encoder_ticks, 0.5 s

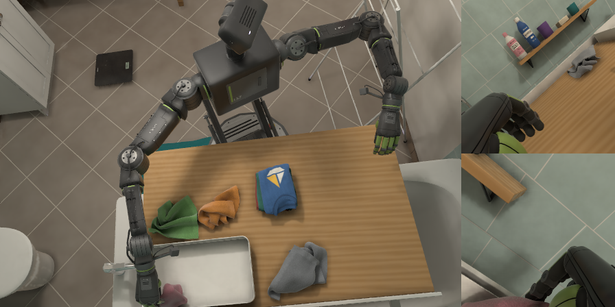R joints 94 62 -93 52 77 -37 17, 653 -596 983, 30 -11 -95, 89 -32 32, 2, tips 8 34 123, 21 48 125, 7 54 127, -13 48 122, -28 49 109. L joints 43 84 -39 106 113 -36 -29, 499 328 985, 34 -27 -90, -72 54 -43, 45, tips 15 -17 124, 21 -77 125, 4 -77 125, -12 -77 122, -27 -79 110. Torso joints 358. Base. Camera 805 -252 2248, -38 6 -92, 41 90 -11
3119,2748,989,2642,2924,1625,2247,2,8,34,123,21,48,125,7,54,127,-13,48,122,-28,49,109,2538,2999,1600,3259,3331,1636,1715,45,15,-17,124,21,-77,125,4,-77,125,-12,-77,122,-27,-79,110,358,0,0,2048

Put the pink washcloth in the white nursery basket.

3098,2778,947,2700,2832,1727,2372,0,20,72,104,18,26,114,5,38,119,-12,42,119,-27,49,109,2535,2999,1599,3259,3333,1641,1711,45,15,-17,124,21,-78,126,4,-77,124,-13,-78,121,-27,-79,110,360,0,0,2048
